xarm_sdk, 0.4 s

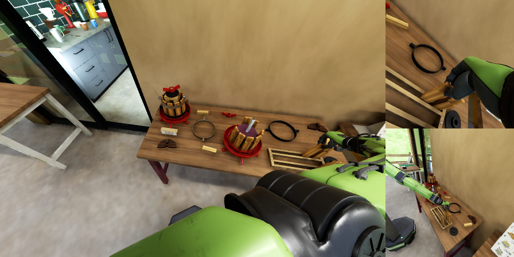R 166 -817 162, -3 -17 -98, 84 -54 7, 5, tips 15 37 125, 24 58 126, 6 57 126, -10 43 56. Base. Head -23 53. Camera 119 -30 775, 56 -24 -80, -39 -92 0
arm.set_servo_cartesian([165.8, -817.4, 162.4, 176.0, 9.2, 56.8])
arm.set_gripper_position(48)
arm.move_thumb(15.1, 37.0, 124.9)
arm.move_index(24.0, 57.7, 125.6)
arm.move_middle(5.8, 57.2, 125.6)
arm.move_ring(-9.8, 42.7, 55.7)
base.move(0.0, 0.0, 0.0)
head.move(-22.9, 52.7)

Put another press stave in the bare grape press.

arm.set_servo_cartesian([209.9, -811.2, 181.6, 175.9, 7.9, 59.5])
arm.set_gripper_position(0)
arm.move_thumb(16.1, 50.1, 120.8)
arm.move_index(22.9, 52.6, 123.9)
arm.move_middle(5.8, 50.7, 122.7)
arm.move_ring(-9.8, 42.8, 55.6)
